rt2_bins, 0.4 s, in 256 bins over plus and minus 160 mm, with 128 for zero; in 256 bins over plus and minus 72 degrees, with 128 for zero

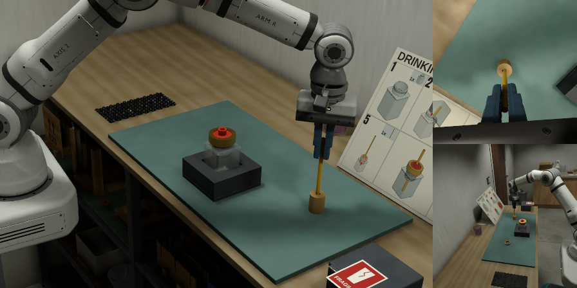R 589 -357 151, -1 0 -100, -75 66 1, 8. Camera -199 -1334 853, 43 76 -49, 88 -48 2

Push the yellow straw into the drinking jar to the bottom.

0 128 128 138 128 128 128 254
